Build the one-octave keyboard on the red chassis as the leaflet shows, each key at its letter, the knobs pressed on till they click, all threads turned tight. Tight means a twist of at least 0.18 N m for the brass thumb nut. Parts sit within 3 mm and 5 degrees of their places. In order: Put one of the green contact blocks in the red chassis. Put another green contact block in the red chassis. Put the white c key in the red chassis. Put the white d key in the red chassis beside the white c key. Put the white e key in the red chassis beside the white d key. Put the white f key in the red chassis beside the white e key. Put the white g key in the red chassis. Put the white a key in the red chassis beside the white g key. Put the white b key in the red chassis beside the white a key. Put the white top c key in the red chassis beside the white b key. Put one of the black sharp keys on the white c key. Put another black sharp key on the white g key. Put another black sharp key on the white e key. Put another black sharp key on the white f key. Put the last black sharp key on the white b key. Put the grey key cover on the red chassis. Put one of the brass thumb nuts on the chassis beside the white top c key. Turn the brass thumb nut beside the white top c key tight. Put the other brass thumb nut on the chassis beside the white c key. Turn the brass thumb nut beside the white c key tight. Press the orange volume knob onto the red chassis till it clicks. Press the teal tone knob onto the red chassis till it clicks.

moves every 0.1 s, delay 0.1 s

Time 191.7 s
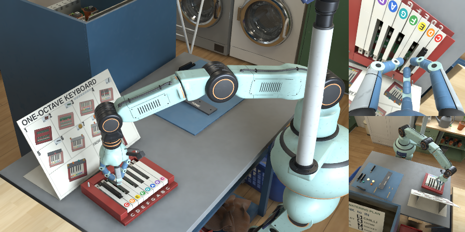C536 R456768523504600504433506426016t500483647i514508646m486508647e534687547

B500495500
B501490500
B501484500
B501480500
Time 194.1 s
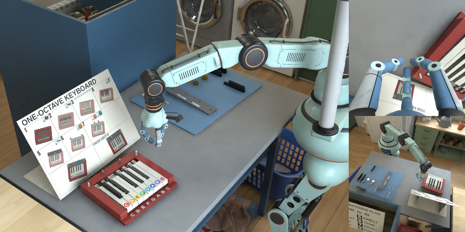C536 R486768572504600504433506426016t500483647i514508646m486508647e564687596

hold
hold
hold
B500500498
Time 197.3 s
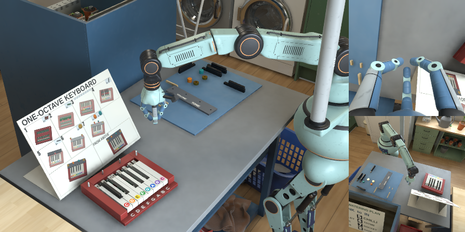C536 R483768607505600503421506439016t500483647i514508646m486508647e565687616

B501498494
B501498493
B500499493
B500499492
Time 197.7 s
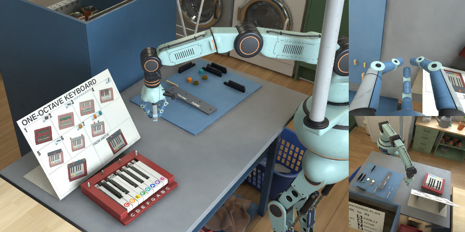C536 R483768611505600503420506441016t500483647i514508646m486508647e565687619

B500498492
B500498492
B500498492
B500498491
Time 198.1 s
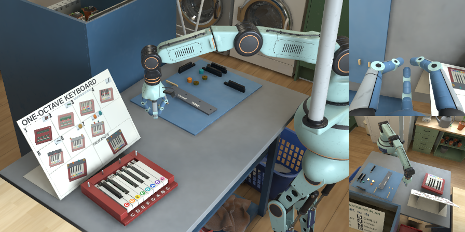C536 R483768616505600503418506443016t500483647i514508646m486508647e565687621

B500498491
B500498491
B500498491
B500498491
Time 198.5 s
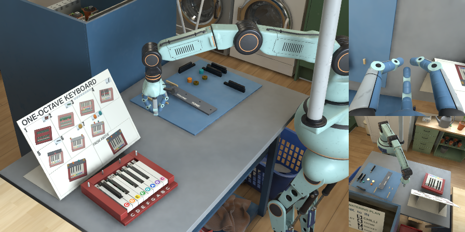C536 R484768621505600503417506445016t500483647i514508646m486508647e566687625

B500498491
B500498492
B500498492
B500498492
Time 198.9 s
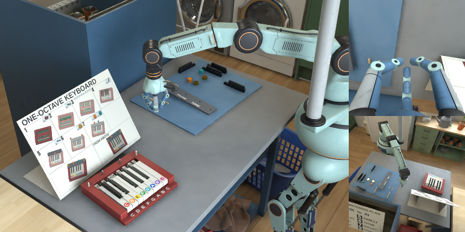C536 R484768626505600503415506447016t500483647i514508646m486508647e566687627

B500498492
B500499492
B500499493
B500499494
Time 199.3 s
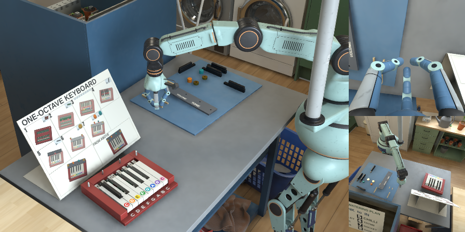C536 R485768631505600503414506449016t500483647i514508646m486508647e567687630

B500498494
B500498495
B500499496
B500499496
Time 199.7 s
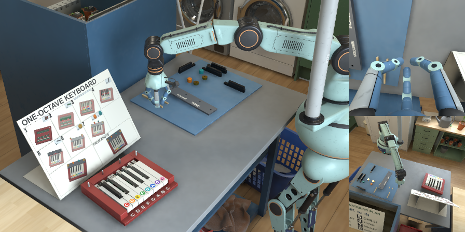C536 R485768634505600503413506450016t500483647i514508646m486508647e567687632

B500499496
B500500497
hold
B500500499
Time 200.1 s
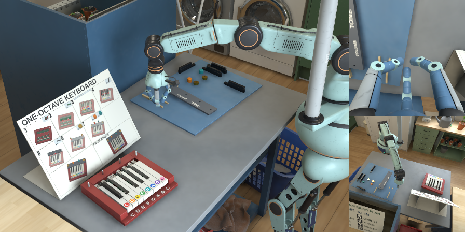C536 R486768635505600503413506451016t500483647i514508646m486508647e568687633

hold
hold
hold
hold
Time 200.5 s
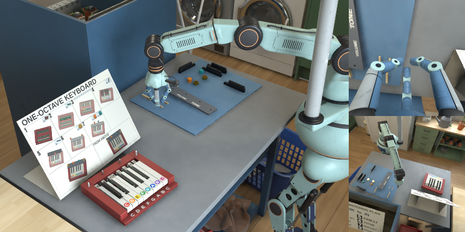C536 R486768636505600503413506451016t500483647i514508646m486508647e568687633

R501497503500501500500t500498500i502501500m497502500
R503493509500503500500
R507492523500508501500t500498500i502501500
R511494536500513501500
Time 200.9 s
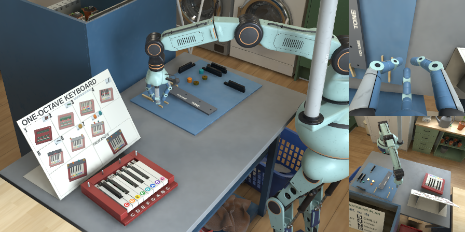C536 R487766640505600503410506456021t500482647i516509646m484509647e569683635

R514496548500518501500
R516499555501520501500
R517500558501521502500
R517500559501521502500
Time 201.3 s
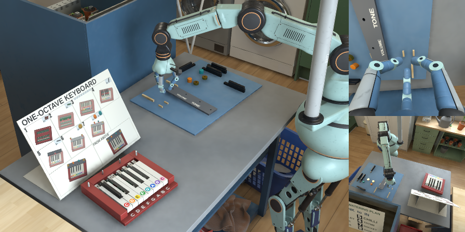C536 R494765663503600502401504484022t500481647i516509647m484510647e573674647

R517500558500521501500
R517500558500521501500
R517500559500522501500
R517500559501522501500
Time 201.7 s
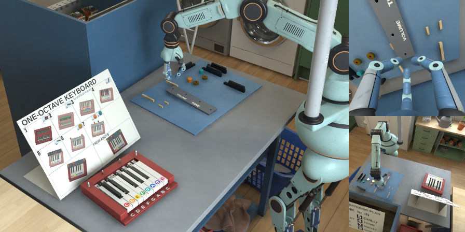C536 R501765688502600501401502516022t500481647i516509647m484510647e578673661

R517500558501521501500
R517500558500521502500
R517500558500521502500
R517501558500521501500
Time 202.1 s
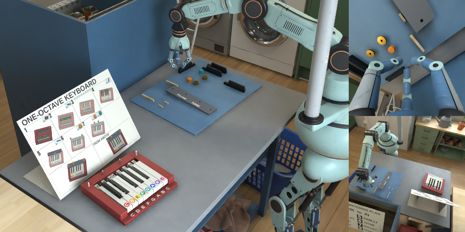C536 R508765713500600500411500546022t500481647i516509647m484510647e582677673

R516506554500520501500
R514512549500518501500
R509519534500512501500
R505523520500507500500
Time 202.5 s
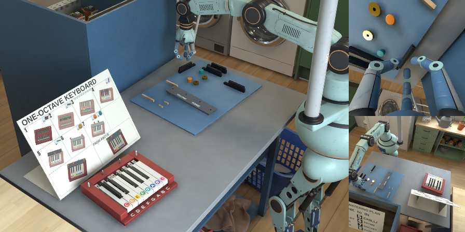C536 R514770734499600500426499567022t500481647i516509647m484510647e585692684

R502518509501503500500
R500510502501501500500
R500504500
hold
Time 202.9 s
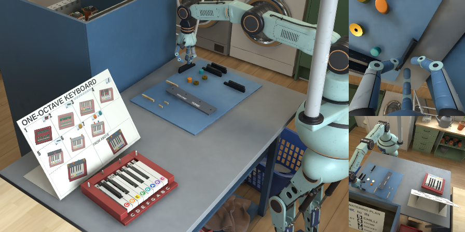C536 R515775736499600500428499569022t500481647i516509647m484510647e585698685

hold
hold
R499501499
R498503499500499501500
R498504500
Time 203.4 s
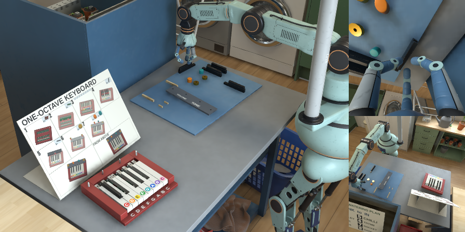C536 R515775736499600500428499569022t500481647i516509647m484510647e585698685

R499503500
R500504500
R500504500
hold
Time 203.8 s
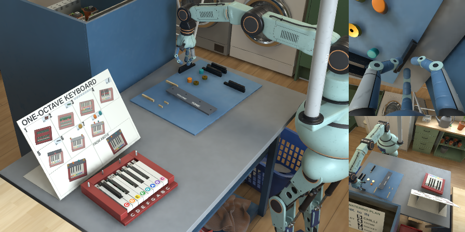C536 R514777736498600500427498569022t500481647i516509647m484510647e585699685

R500501500
Rt500505500i496498500m505497500
hold
Rt500505500i496498500
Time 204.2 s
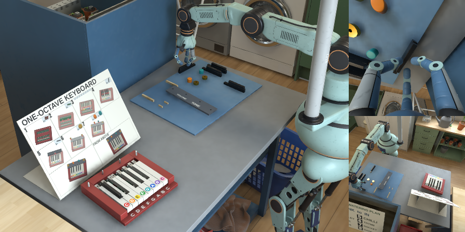C536 R514777736498600500427498569018t500484647i515509647m485509647e585699685

Rt500505500i496497500m505497500
Rt500501500i496497500m505497500
Ri496497500m505497500
Rt500499499i495497499m506496499
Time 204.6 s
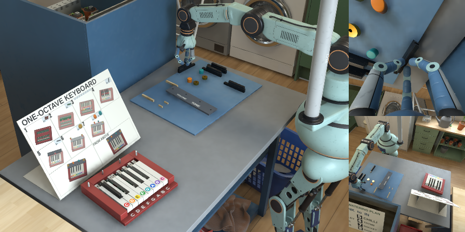C536 R514777736498600500427498569009t500486647i511506647m490506648e585699685

Ri495497499m506496499
Ri495497500
Ri499499500m502498499
Rt500506498i494497496m507495495
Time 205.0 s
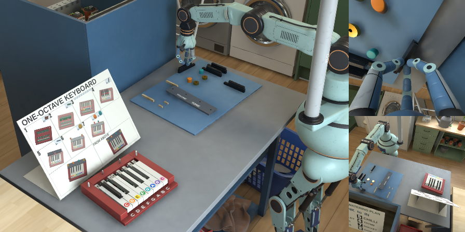C536 R514777736498600500427498569005t500485647i507504647m494504648e585699685

Rt500507497i493496495m508495494
Rt500507497i492496495m509495494
R500497500t500505498i492496495m510495494
R500492500t500506498i491495495m511494494
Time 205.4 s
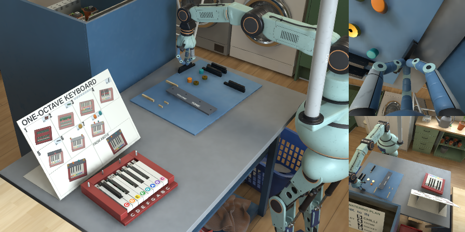C536 R514777736498600500427498569001t500488646i507503646m495503646e585699685

R500484500t500507497i490495494m512494493
R500478500t500508496i489495493m512493492
R500476500t500509495i488494492m513493491
R500477500t500510495i487493491m514492490
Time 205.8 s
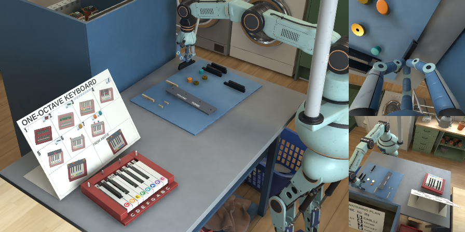C536 R514770736498600500427498569000t500488646i506503646m495502647e585694685

R500482500i486493491m515492490
R500488500
R500494500
hold
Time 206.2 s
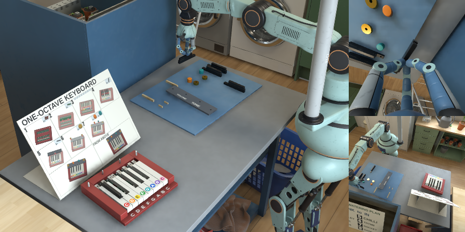C536 R514763736498600500427498569000t500488646i506503646m495502646e586691684

hold
R500502500
R500504500
R500509500
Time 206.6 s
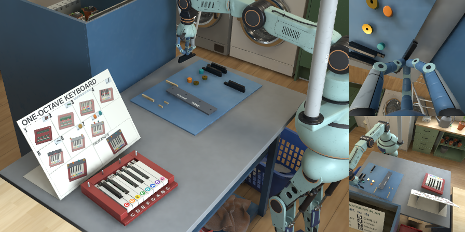C536 R514763736498600500427498569000t500488646i506503646m495502646e585692684

R500512500
R500514500
R500515500
R500515500
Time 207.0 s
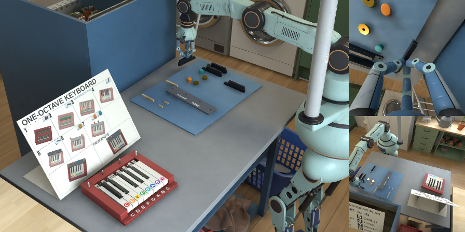C536 R514769736498600500427499569000t500488646i506503646m495502646e585694685

R501514500
R500514500
R500514500
R500511500500500499500
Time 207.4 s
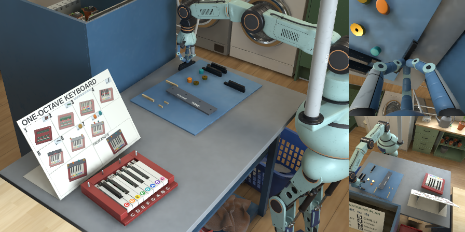C536 R515775736498600500427498569000t500488646i506503646m495502646e585697685

R500505500
R500502500t500506496i492496494m509495493
Rt500499499i502502499m497502498
Rt500493500i509506500m489506500
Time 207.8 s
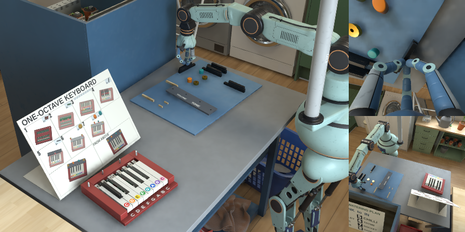C536 R515777736499600500427499569000t500488646i506503645m495503646e585700685

Rt500492501i510507501m489507501
Rt500492502
hold
Rt500497501
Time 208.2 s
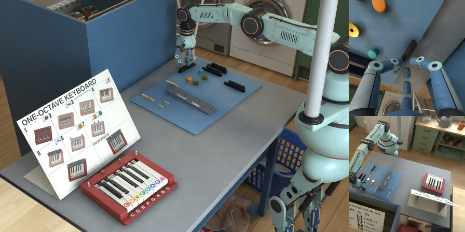C536 R515777736499600500427499569021t500480646i516509646m484509646e585700685

hold
R500499500t500499500
R500496500t500501500
R499494500
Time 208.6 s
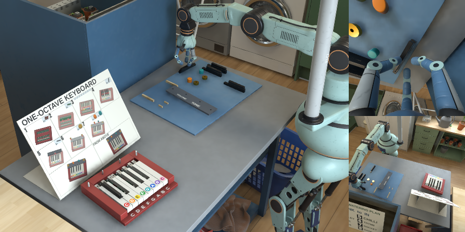C536 R515777736499600500427499569024t500478647i517510646m484510647e585699685

R500495500t500502500
R500497500
hold
Rt500501500
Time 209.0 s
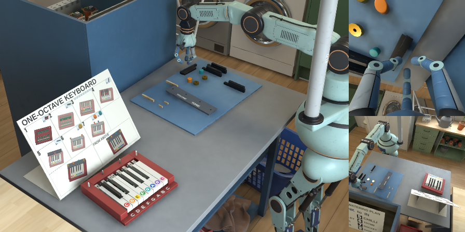C536 R515775736499600500427499569023t500480647i517510646m484510647e585699685

hold
Rt500494500i505503500m495503500
R500496500500498500500t500485500i513507500m487507500
R501493499501495500500
R501493499501487501500
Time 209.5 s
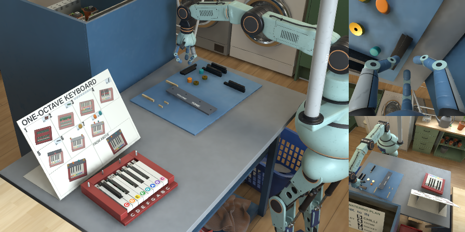C536 R515773736499600501425499566045t500469647i526515646m474515647e585696685

R502494498501478501500
R502497498502471501500
R502499497502467500500
R503500497502466500500
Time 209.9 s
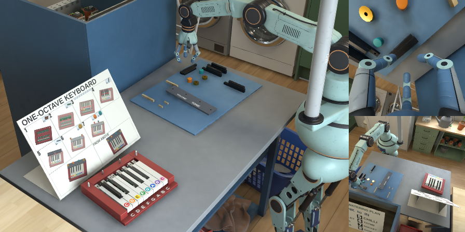C536 R515772735497600502405496531052t500466647i529517646m471517647e586688684

R503500497503466500500
R503499497503466500500
R503500497503465500500
R502500497503465500500
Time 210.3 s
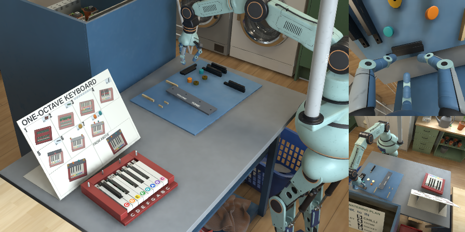C536 R517772734495600505402496480052t500466647i530517646m471517647e587681683

R502500497503465500500
R503500497504466499500
R503500497504466499500
R502500497504466499500
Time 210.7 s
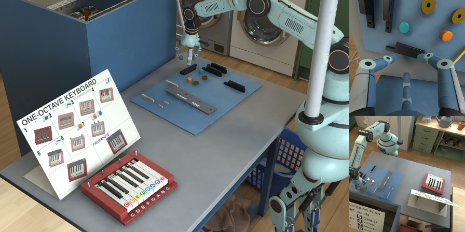C536 R518772732492599507425499434052t500466647i530517646m471517647e588676682

R503500498504465499500
R503500498504465499500
R503500497505466498500
R502500497505466498500
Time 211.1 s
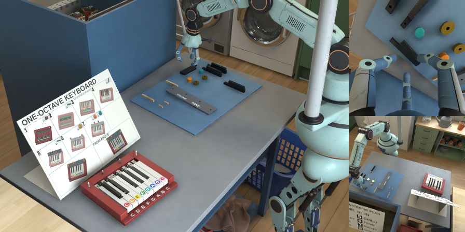C536 R519772731490599509468505405052t500466647i530517646m471517647e589672681

R502499497505466498500
R503500497505466498500
R503500497505466498500
R503500497506466497500
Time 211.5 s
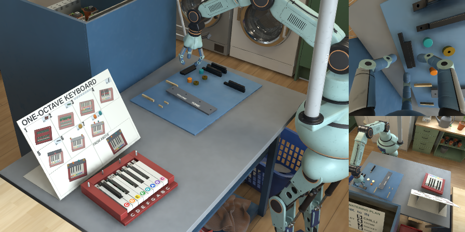C536 R520772730488599510519513403052t500466647i530517646m471517647e590668680

R503501498506467497500
R502503498505468497500
R502507498505471498500
R501514498504479499500
